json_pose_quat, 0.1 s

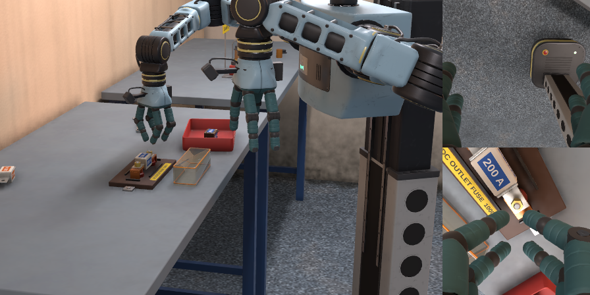R 446 -236 934, 0 0 -100, 51 -86 0, 12, tips 18 -14 131, 19 14 131, -19 15 131, -19 -14 131. L 362 359 1106, 0 0 -100, 0 -100 0, 112, tips 19 66 131, 19 -66 131, -19 -66 131, -19 66 131. Base. Camera 712 1545 1466, -23 -93 -30, -97 24 0
{"right": {"position": [0.446, -0.236, 0.934], "rotation": [0.002, 0.965, 0.263, 0.001], "gripper": 0.012, "thumb": [0.018, -0.014, 0.131], "index": [0.019, 0.014, 0.131], "middle": [-0.019, 0.015, 0.131], "ring": [-0.019, -0.014, 0.131]}, "left": {"position": [0.362, 0.359, 1.106], "rotation": [0.000, -1.000, 0.000, 0.001], "gripper": 0.112, "thumb": [0.019, 0.066, 0.131], "index": [0.019, -0.066, 0.131], "middle": [-0.019, -0.066, 0.131], "ring": [-0.019, 0.066, 0.131]}, "base": [0.000, 0.000, 0.000]}

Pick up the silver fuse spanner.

{"right": {"position": [0.446, -0.236, 0.951], "rotation": [0.002, 0.965, 0.263, 0.000], "gripper": 0.013, "index": [0.019, 0.015, 0.131], "middle": [-0.019, 0.014, 0.131]}}
